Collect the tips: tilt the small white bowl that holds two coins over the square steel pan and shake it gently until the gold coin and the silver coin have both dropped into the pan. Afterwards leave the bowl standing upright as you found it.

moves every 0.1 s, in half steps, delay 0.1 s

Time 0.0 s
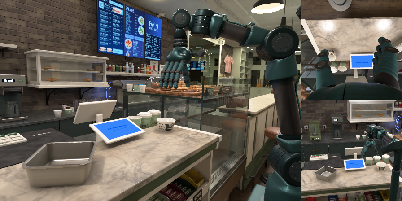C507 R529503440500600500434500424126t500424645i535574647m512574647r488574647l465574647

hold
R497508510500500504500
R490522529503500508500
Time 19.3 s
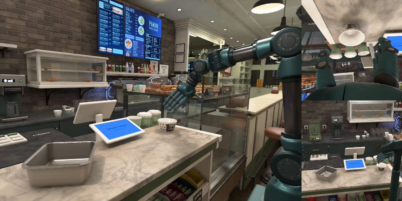C507 R537535500457586528437494423126t500424644i535574647m512574647r488574647l465574647

R498500500
hold
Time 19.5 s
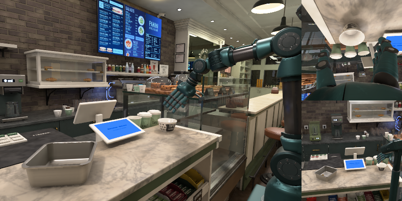C507 R537535500457586528437494423126t500424644i535574647m512574647r488574647l465574647

R500500500
hold
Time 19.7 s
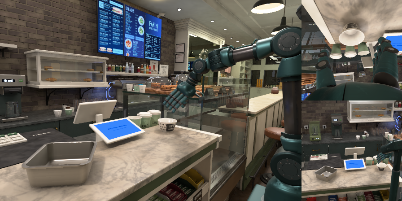C507 R537535500457586528437494423126t500424644i535574647m512574647r488574647l465574647

hold
hold
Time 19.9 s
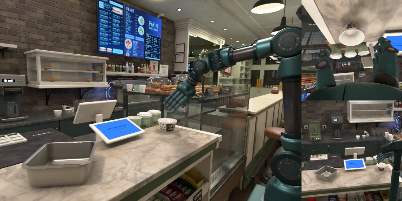C507 R537535500457586528437494423126t500424644i535574647m512574647r488574647l465574647

hold
hold
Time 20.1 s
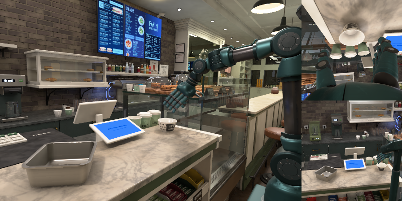C507 R537535500457586528437494423126t500424644i535574647m512574647r488574647l465574647

hold
hold
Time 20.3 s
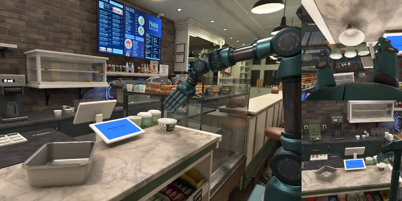C507 R537535500457586528437494423126t500424644i535574647m512574647r488574647l465574647

hold
hold
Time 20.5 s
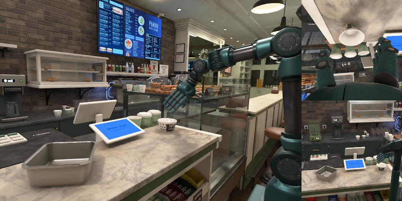C507 R537535500457586528437494423126t500424644i535574647m512574647r488574647l465574647

hold
hold
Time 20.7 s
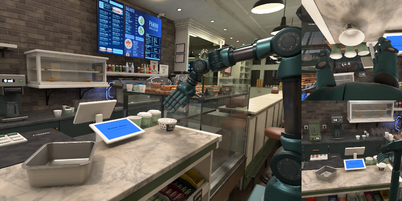C507 R537535500457586528437494423126t500424644i535574647m512574647r488574647l465574647

done
